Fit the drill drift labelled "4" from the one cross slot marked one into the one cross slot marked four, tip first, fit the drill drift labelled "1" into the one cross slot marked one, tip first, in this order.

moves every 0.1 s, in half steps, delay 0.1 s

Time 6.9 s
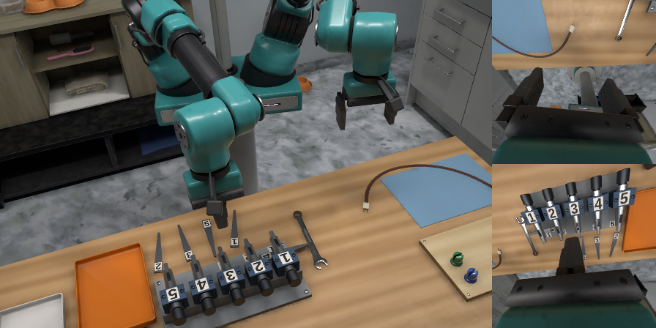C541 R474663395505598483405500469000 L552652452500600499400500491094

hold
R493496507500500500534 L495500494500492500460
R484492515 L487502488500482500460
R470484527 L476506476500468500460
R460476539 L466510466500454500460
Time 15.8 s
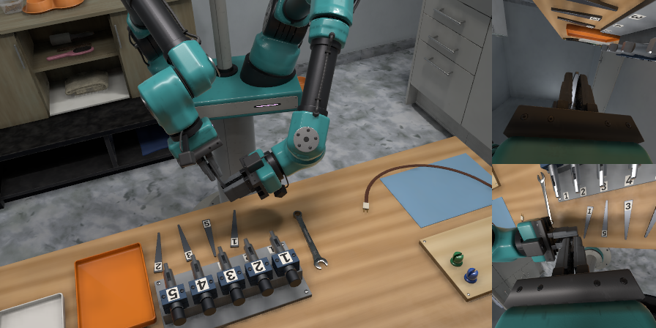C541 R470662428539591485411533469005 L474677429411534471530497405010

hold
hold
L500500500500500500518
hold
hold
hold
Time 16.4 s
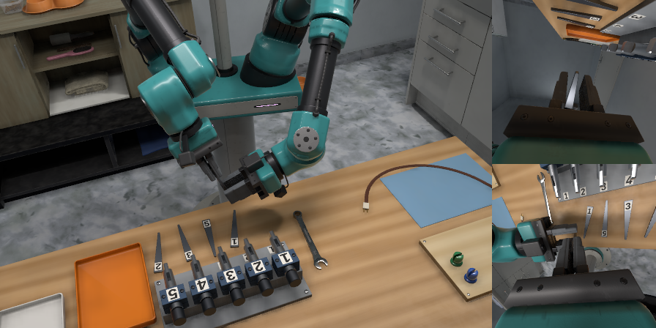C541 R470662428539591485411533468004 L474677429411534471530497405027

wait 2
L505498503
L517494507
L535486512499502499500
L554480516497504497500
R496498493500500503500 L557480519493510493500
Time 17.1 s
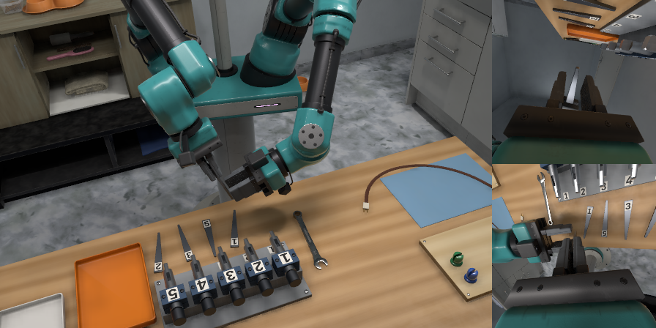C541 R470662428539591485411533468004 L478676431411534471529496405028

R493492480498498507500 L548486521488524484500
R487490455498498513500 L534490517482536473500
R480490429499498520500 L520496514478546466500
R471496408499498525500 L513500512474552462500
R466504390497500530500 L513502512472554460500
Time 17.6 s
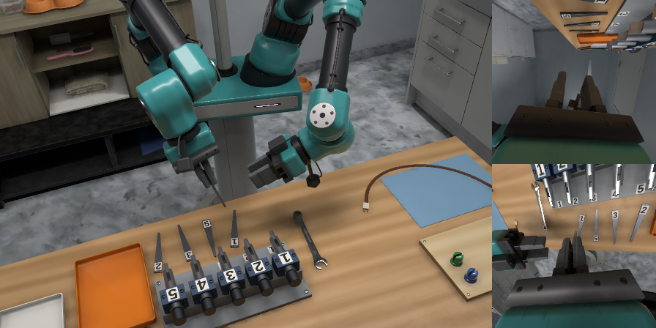C541 R467660418530594485409524467004 L490672436413548488503480402028

R468514395497502530500 L515502511475552460500
R472524409497502524500 L515500508475552460500
R480524432496502517500 L515500508474552462500
R487520458498502510500 L515500508474552462500
R494514478500502506500 L518500508472554460500
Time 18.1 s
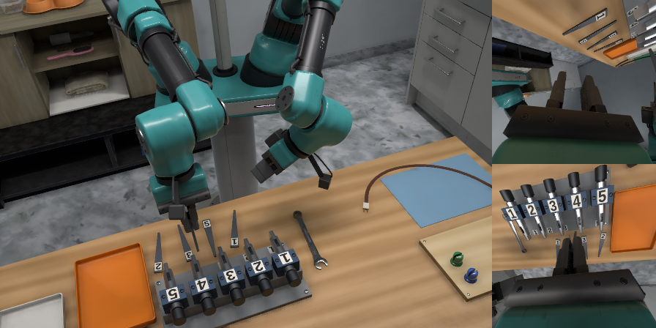C541 R459664393508598484405502468004 L495672439436576511448467421028

R498512491 L518500505472552460500
R501508499 L518500505474552462500
R500504500 L518498505474554462500
R500504500 L517498504474552462500
L515496502475548463500
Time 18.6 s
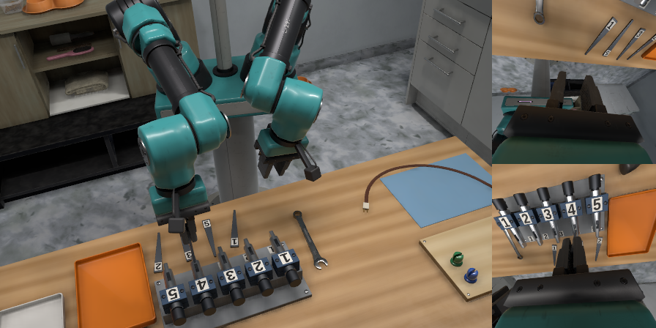C541 R459667390505598483405500469004 L500672440474596512408480465028

L514496501480540469500
L508498500486528478500
L503500500489516488500
L500500500496506496500
hold
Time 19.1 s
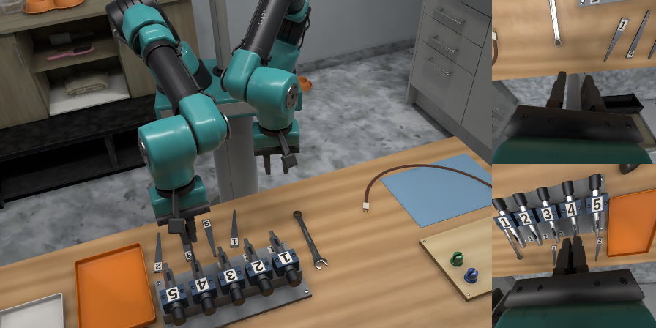C541 R458667391505598483405500469004 L503671440500600499400500498028

L500500500
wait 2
R503500500
R503502500
R501506501
R499508501
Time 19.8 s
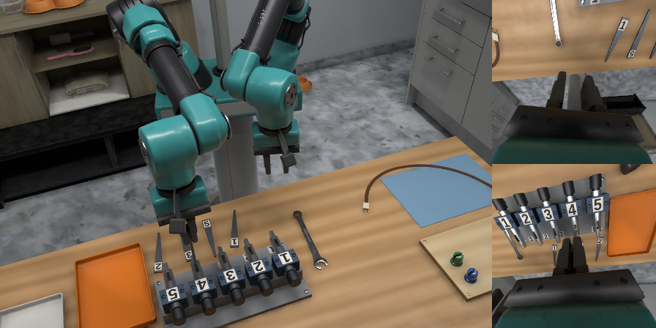C541 R459667391505598483405500469004 L503671441501600499400501498028

R500510500
R500510500
R500510500
R499508501
hold
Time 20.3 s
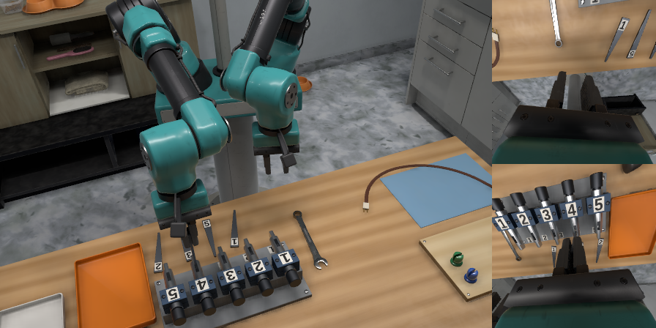C541 R459670391505598483405500469004 L503671441501600499400501498028

R500500500
hold
hold
R500504500
R501512501
R500522503
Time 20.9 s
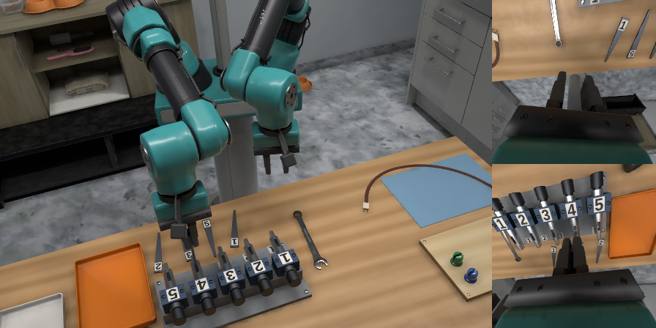C541 R459671391505598483405500469004 L503671441501600499400501498028

R499528501
R499534501497500500500
R500534503
R498528504500500500500
R500522503
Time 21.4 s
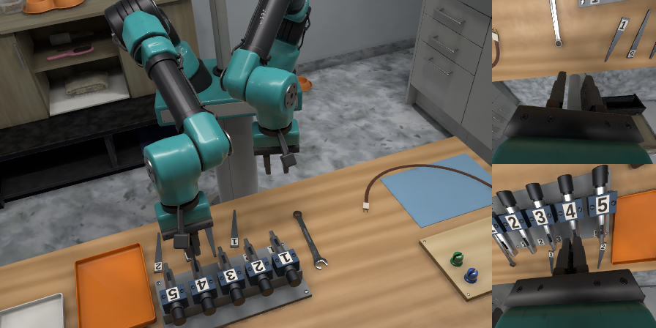C541 R459679391505598482405499469004 L503671441501600499400501498028

R501514501
R500508500
R499504501
hold
hold
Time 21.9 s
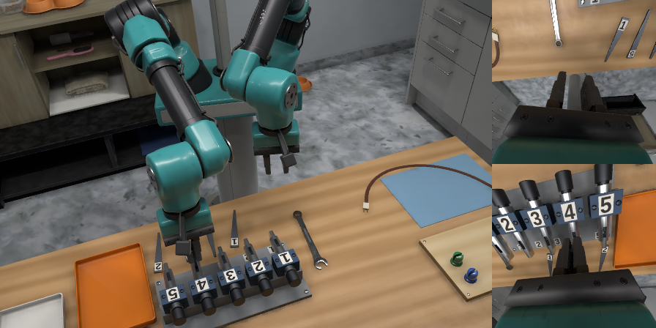C541 R459683392506598482405500469004 L503671441501600499400501498028

hold
R499502501
hold
hold
R499506501
hold
hold
R500502500
R500498500
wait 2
R500498500500500500513
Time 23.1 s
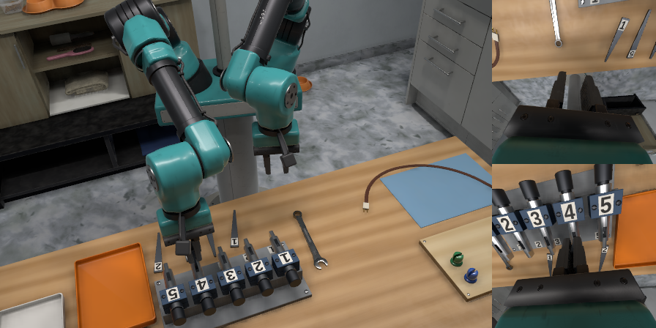C541 R459683392505598482405500469004 L503671441501600499400501498028

hold
hold
hold
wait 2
R500492500500500500523
R500484500
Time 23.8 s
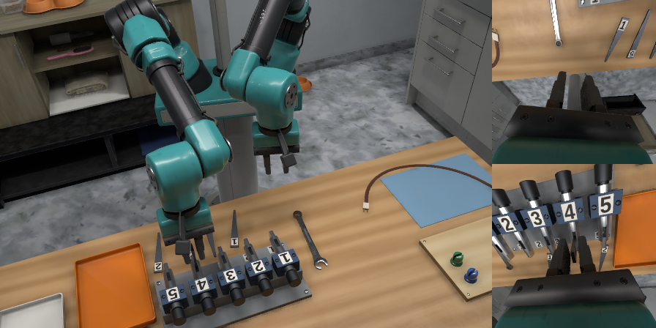C541 R459682392505598482405500469017 L503671441501600499400501498028

R500472500
R500460500 L499500499500500500512
R497446503 L490504498
R493438504 L479510495
R480436510 L462518491
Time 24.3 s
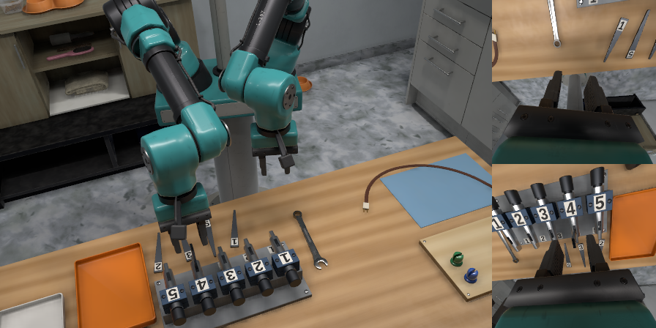C541 R458671392506598482405500469040 L502672440501600499400501498040

R467438517 L445528487
R458446522 L432544483
R456454523 L426558480
R465468518 L433568482
R477480513 L441572485
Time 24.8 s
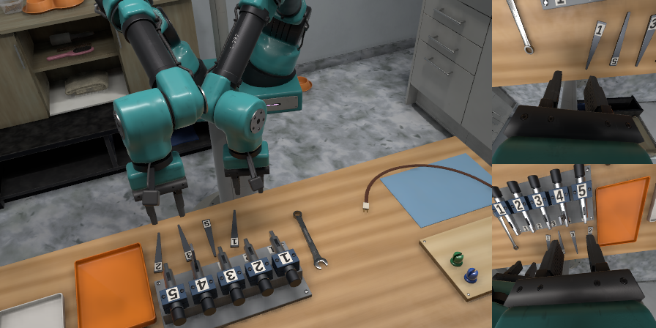C541 R448656397506598482405500469040 L485683436501600500400501498040

R490492507 L460564488500500500500
L472552493
L485538498
L493522498
L499514499
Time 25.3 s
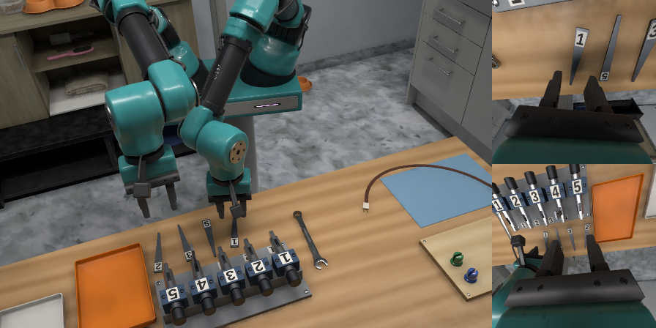C541 R446655398506598482405500469040 L476698434501600500400501498040

L500510500
L500506500
L500504500
hold
hold
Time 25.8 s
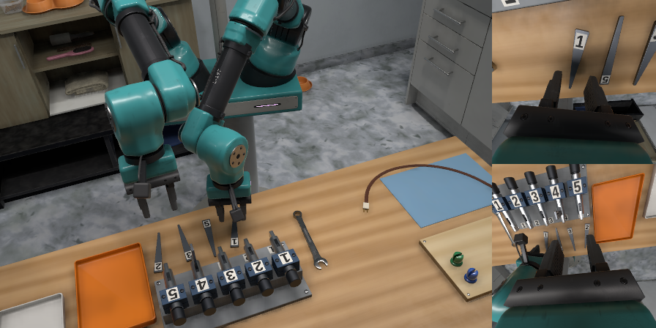C541 R446655398506598482405500469040 L476700433501600500400501498040

hold
L500504500499500499487
L500512500
L499522499
L501528499
L501528499
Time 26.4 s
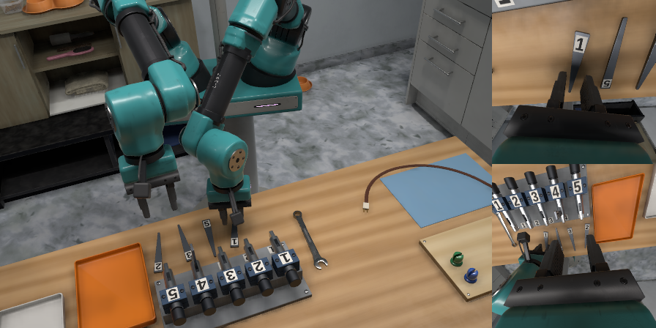C541 R446655398506598482405500469040 L476703433501600499400501498027

L500524500
L500516500
L500510500
hold
hold
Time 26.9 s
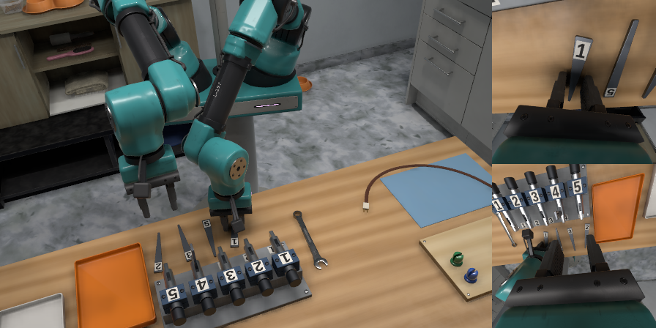C541 R446655398506598482405500469040 L476708433501600499400501498027

hold
hold
L500502500
L500504500
L500504500
L500500500
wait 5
L500500500500500500473
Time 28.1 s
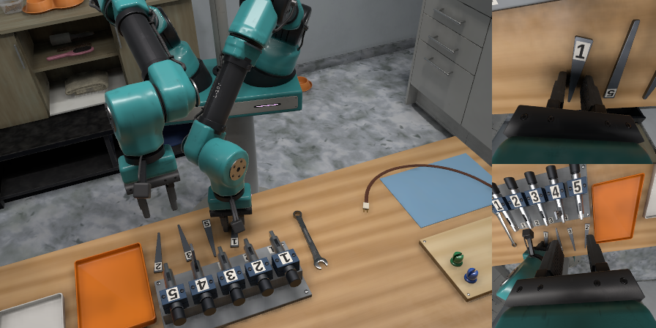C541 R446655398506598482405500469040 L476708433501600499400501498027

hold
hold
hold
hold
hold
L501488501501502501500
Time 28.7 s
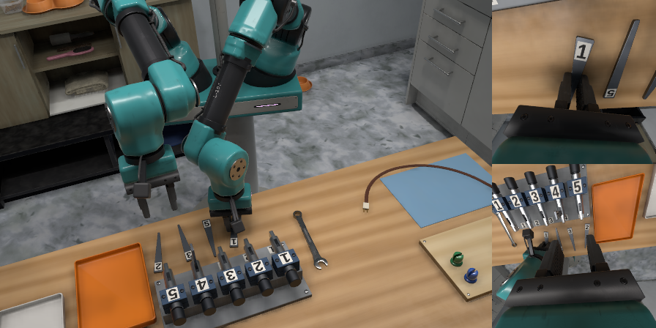C541 R446655398506598482405500469040 L476708433501600499400501498013

L503472500503506503500
L504454502502516509500
L507440502502526517500
L511432503501540528500
R501500501500500500494 L514434506497550535500
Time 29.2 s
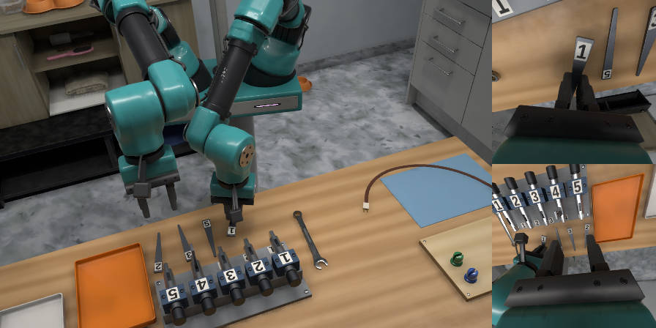C541 R446655398506598482405500469040 L478697434492600501401492514013

R508498509500498494500 L517440507491552538500
R516496518502496487500 L518446505484554539500
R529494533504496478500 L521456503475550538500
R543490551506494468500 L524460503468548536500
R553482565508494461500 L525464504461544532500
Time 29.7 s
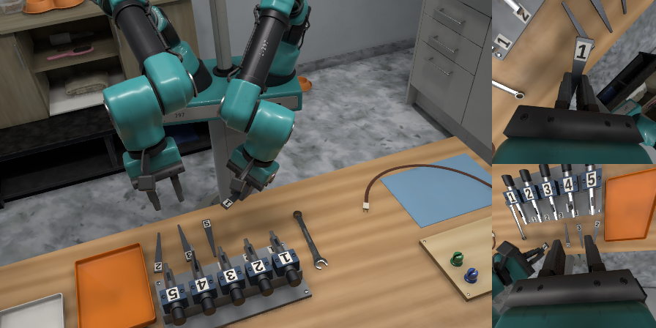C541 R451654404519597485407513466034 L483683435458591498428468561013

R562480576507496456500 L524468503456538529500
R567482577505500455500 L524470503452534524500
R564488574505504458500 L523472501449530521500
R563494567505504461500 L521472500451526517500
R555502555505504466500 L517474501455522513500
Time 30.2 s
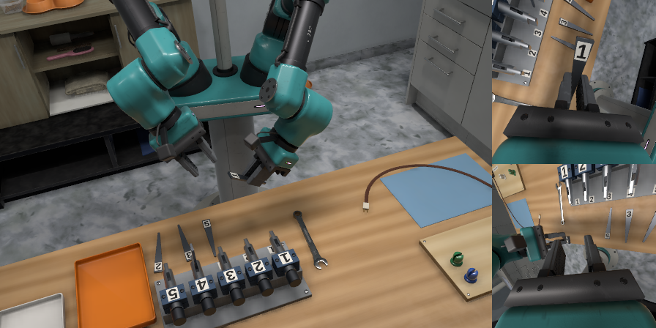C541 R468650424555583489419549467034 L489674436436574480459490591013

R544506541503506476500 L513478499463516509500
R531508526502504485500 L510484499476510506500
R518510514 L503490500489504502500
R510510505500500497500 L497492500
R507508502 L494492500
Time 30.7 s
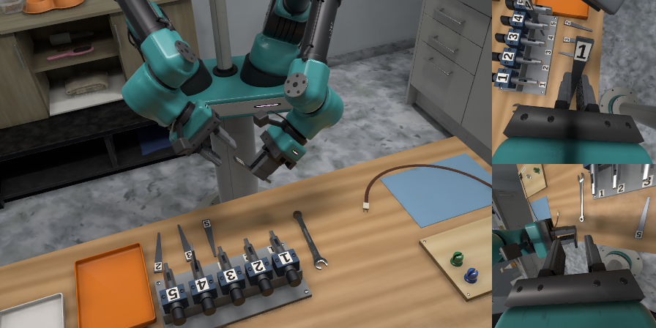C541 R478652432567573489427562470034 L491670436429564470469510595013

hold
R501502501 L500498500
hold
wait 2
R504506499501500499488
R508512500501498499484
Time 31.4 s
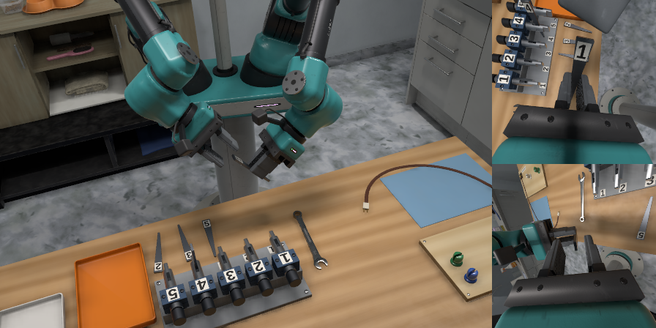C541 R478653432567573489428562470034 L491669436429564470469510595013

R515520502501498499500
R521526503501498499500
R522530504
R520528504
R515520502
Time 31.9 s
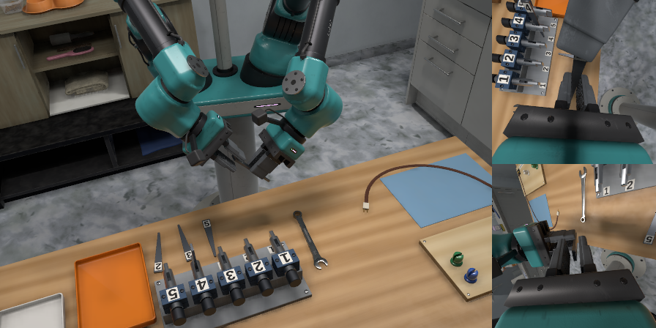C541 R483659433568572491429563470018 L491669436429564470469510595013

R510512502
R504506502
R501502501
hold
R500500500500500500482
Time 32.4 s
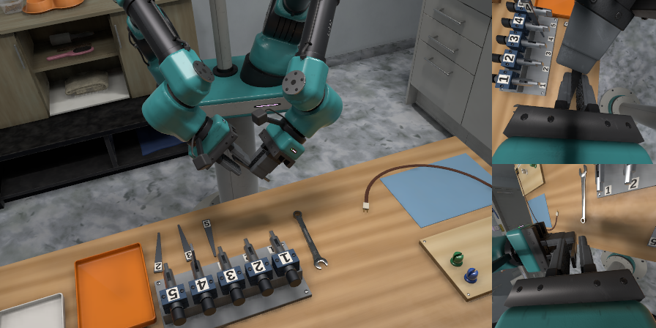C541 R485662433568572491429563470018 L491669436429564470469510595013

hold
hold
hold
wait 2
L500498500500500500515
hold
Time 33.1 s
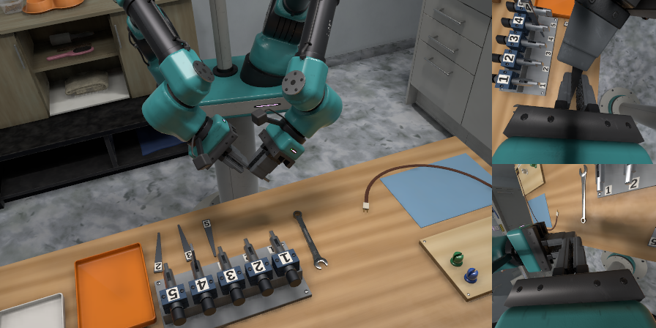C541 R485661433568572491429563470004 L491669436429564470469510595013

hold
hold
hold
hold
L505496503
L517486507
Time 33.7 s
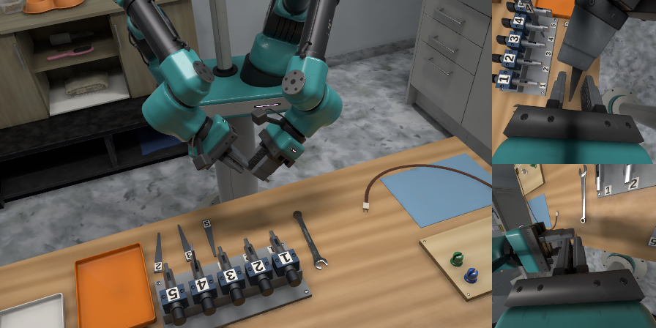C541 R485662433568572491429563470004 L491669436429564470469510595028

L535472515
L554456527
R503496495501498504500 L566450543
R509492486502494511500 L569456562
R520492469500492524500 L570462572
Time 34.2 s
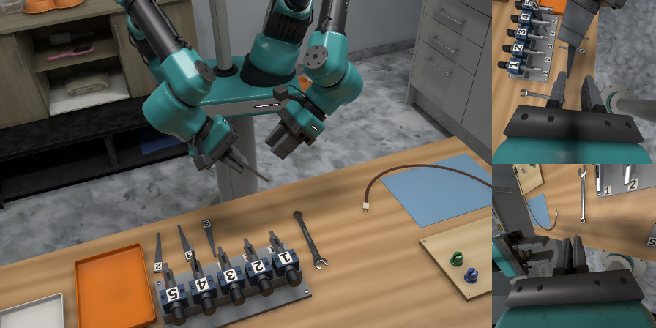C541 R486661432567574492428562469004 L504659444429564470469510594028

R533492447498490540500 L568466579
R541500429497492554500 L556476568
R549508413492498563500 L540482550500502500500
R547516412487506560500 L523490528
R539522427485510549500
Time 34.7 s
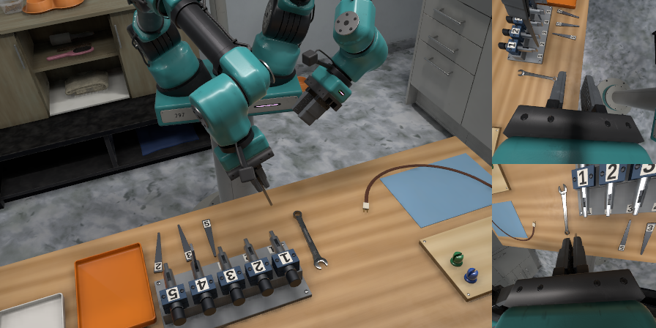C541 R495661414528596492410524464004 L518651461429564470469511595028

R527524449487508533500
R517520468490506519500
R508514485
R504512496
R501508499
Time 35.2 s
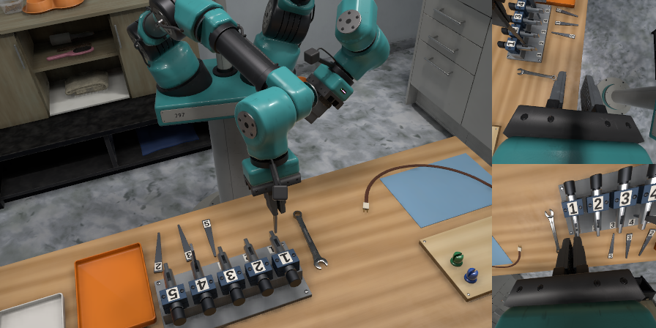C541 R500666404506598483405501468004 L519651462429564470470510595028

R500506500
hold
hold
R500500500
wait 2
R500502500499500501500
R500504497494500503500
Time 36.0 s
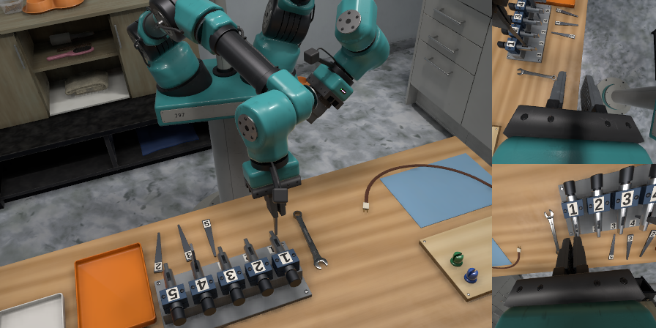C541 R500667404506598483405501468004 L519651462429564470470510595028

R499504496
R499508499
R500510500
R500510500
R500510500
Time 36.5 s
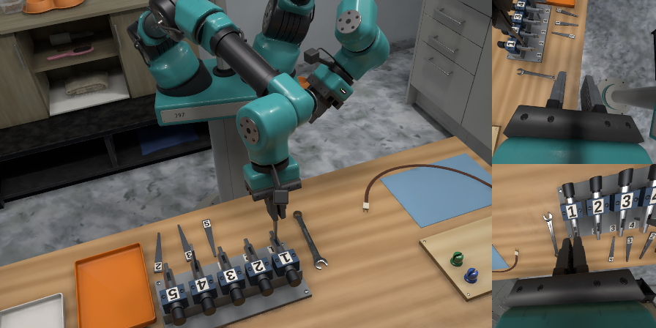C541 R500669404505598481405499468004 L519651462429564470470510595028

R500510500
R500508500
hold
hold
hold
R500504503
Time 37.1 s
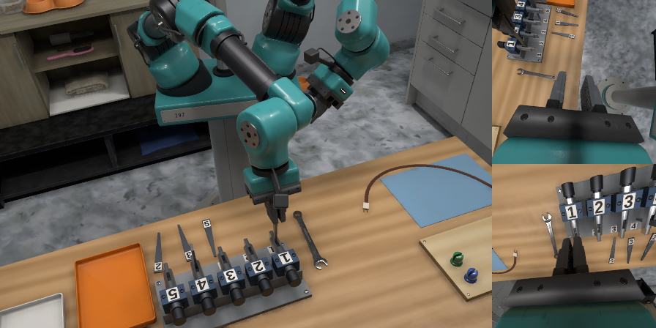C541 R500671404505598481405499468004 L519651462429564470470510595028

R500510503
R500520500
R500530500
R500534503
R498532504
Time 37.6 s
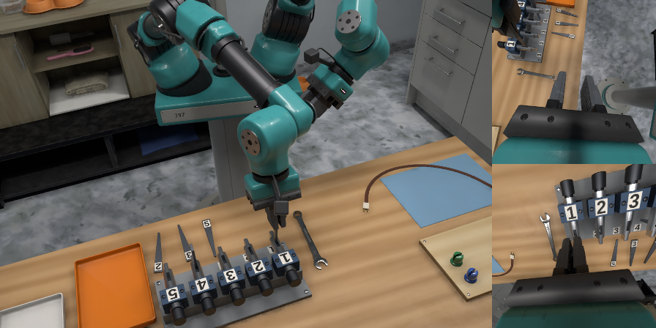C541 R500676404505598481405499468004 L519651462429564470470510595028

R497528503500502500500
R499524501
R499518501
R499510501
hold
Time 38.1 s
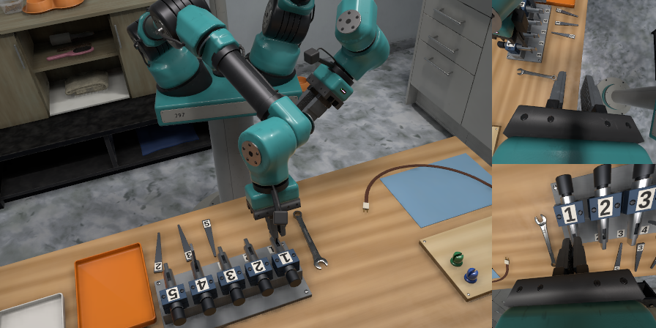C541 R500683404505598480405499469004 L519651462429564470470510595028

hold
R500504503
R500506503
hold
hold
R499502501
R499498501
hold
hold
R500500500500500500500
hold
hold
hold
R500500500500500500516
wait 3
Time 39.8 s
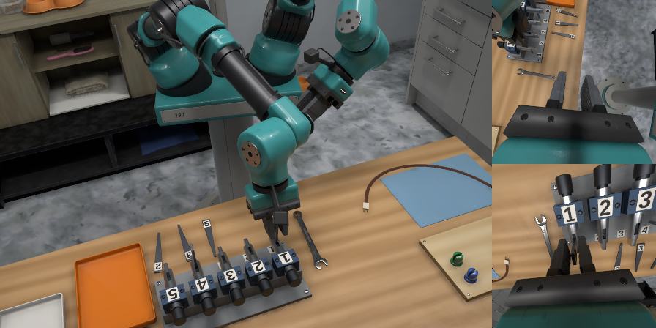C541 R500683404506598480405499469020 L519651462429564470470510595028

R500496500500500500514
R500486500
R499472499
R497456497501500501500
R486446494
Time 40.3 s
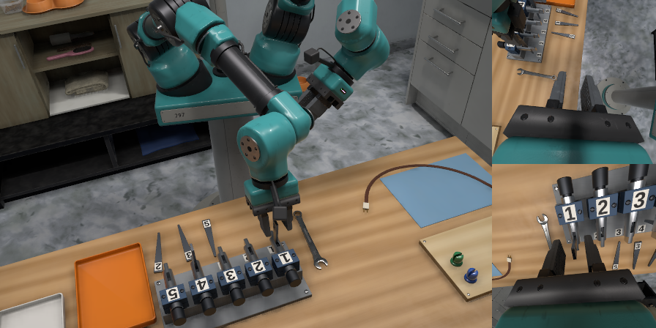C541 R500678404505598480405499469034 L519651462429564470470510595028

R465440485
R440444478503500500500
R417460473
R398476467
R391494466503500500500
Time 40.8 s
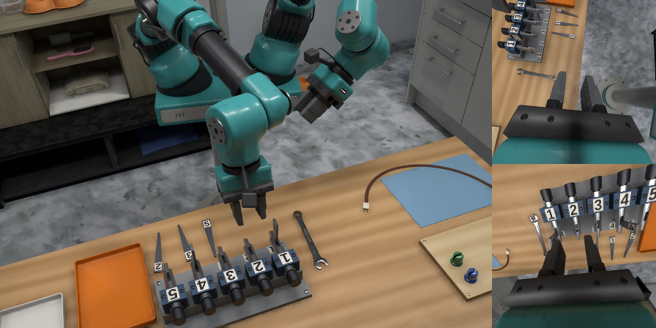C541 R484665399505598482405499469034 L519651462429564470470510595028

R393510467503500500496
R411530472
R430542479
R458552489501500501500
R479556497501500501488
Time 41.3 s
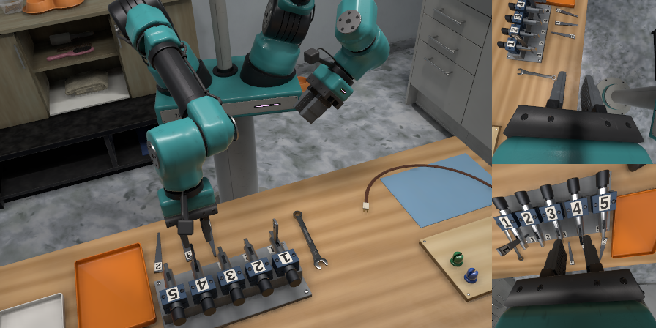C541 R460671392505598483405500469030 L519651462429564470470510595028

R492552500
R496540501
R501526501
R501514501500500500482
hold
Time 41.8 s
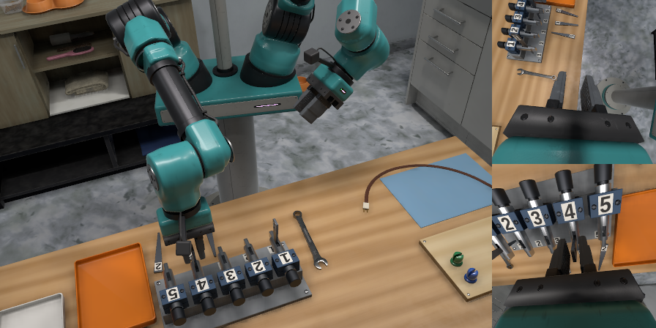C541 R459682392505599484405499469014 L519651462429564470470510595028

R500502500
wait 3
R500504500
R500506500
R500508500
hold
R501510501
hold
hold
R500504500
R500500500
hold
hold
R500498500
hold
hold
R500498500500500500516
hold
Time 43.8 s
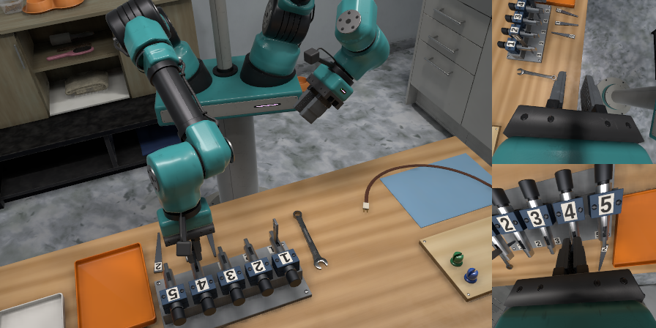C541 R459682392505599484405499469004 L519651462429564470470510595028

hold
hold
hold
hold
R500496500500500500514
R500486500
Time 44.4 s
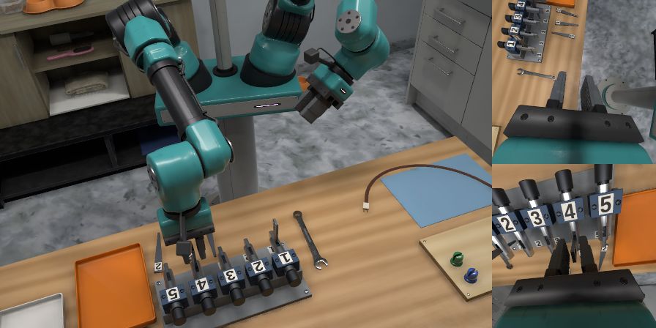C541 R459682392505599484405499469020 L519651462429564470470510595028

R503470500
R507454499
R521442503
R542442511
R566450519
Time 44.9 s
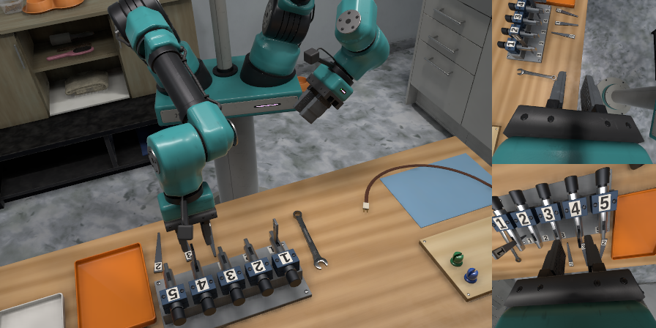C541 R462671392505599484405499469034 L519651462429564470470510595028

R589462528
R606480534
R610498536
R602516533501500499496
R588532529
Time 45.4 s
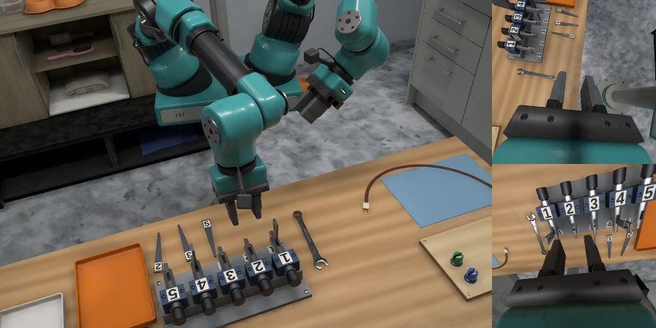C541 R488665400504599484405499469034 L519651462429564470470510595028

R565548522
R536554513
R515554508500500500488
R504548504
R500538503
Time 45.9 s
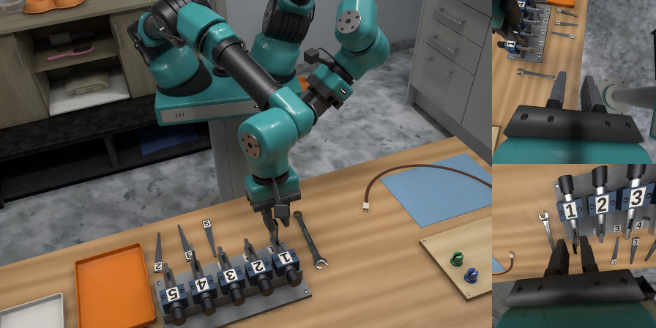C541 R500678405505599484405499469018 L519651462429564470470510595028

R499526501
R499512501500500500482
hold
hold
hold
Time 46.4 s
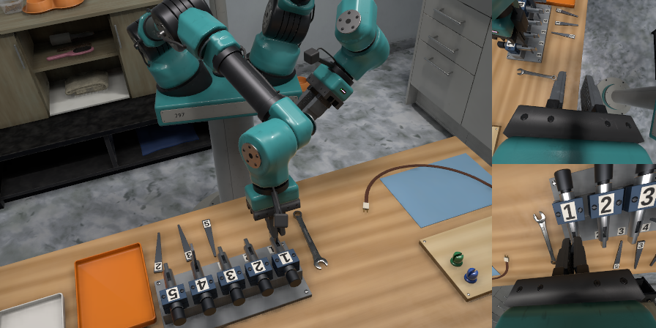C541 R500683405505599484405499469005 L519651462429564470470510595028

hold
hold
R501502501
R501504501
R501506501
hold
hold
R501502501
R500498500
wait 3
R503496500
hold
R501496501499500499500
hold
hold
R500496500500500500514
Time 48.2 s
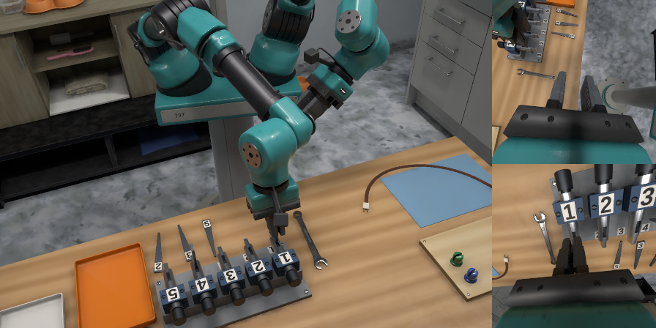C541 R500683405505599484405499469004 L519651462429564470470510595028

hold
hold
R500500500
R500500500
R500494500
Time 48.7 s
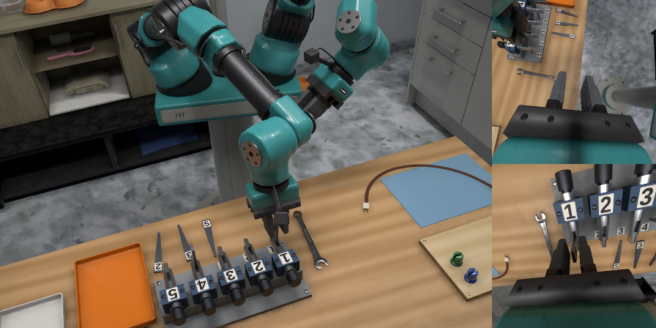C541 R500682405505599483405499469018 L519651462429564470470510595028

R500486500
R500472500
R500462500
R501450504
R501440510500500500532
